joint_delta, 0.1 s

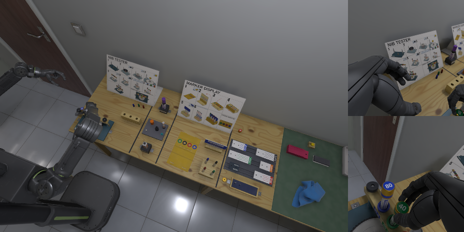R joints 117 17 -145 97 -18 1 168, 550 -6 176, -15 35 -93, 87 50 4, 18, tips 12 22 105, 20 52 105, 5 53 106, -8 35 50, -18 34 45. L joints 85 49 -70 83 106 -57 28, 611 155 350, -17 -62 -76, -97 26 0, 41, tips 13 -13 105, 20 -66 106, 5 -66 105, -9 -34 55, -18 -32 50. Torso joints 755. Base. Camera 165 -775 1382, 41 16 -90, 36 -93 0

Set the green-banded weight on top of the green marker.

R496491501495504497501485t500507499i500497499m500497499r500500500l500501499 Lt500501500i500500500m500500500r500500500l500500500 B500500500
